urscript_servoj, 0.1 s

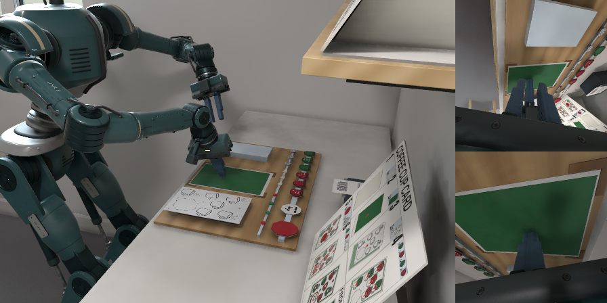R joints 68 24 -85 88 -114 58 -28, 521 0 27, 25 38 -89, -96 1 -27, 0. L joints 59 56 -63 122 -112 67 -33, 456 142 136, 38 -41 -83, 91 1 41, 20. Torso joints 380. Base. Camera 857 -1116 588, -25 88 -39, 96 29 3
servoj([1.1837, 0.4236, -1.4879, 1.5311, -1.9818, 1.0106, -0.4871]) # right
rq_move(255) # right
servoj([1.0269, 0.9780, -1.0946, 2.1311, -1.9579, 1.1614, -0.5760]) # left
rq_move(209) # left
set_torso([0.380])
set_base([0.000, 0.000, 0.0000])

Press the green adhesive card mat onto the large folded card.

servoj([1.1587, 0.4601, -1.5100, 1.6495, -2.0230, 1.0331, -0.3989]) # right
servoj([1.0280, 0.9780, -1.0942, 2.1316, -1.9575, 1.1628, -0.5754]) # left
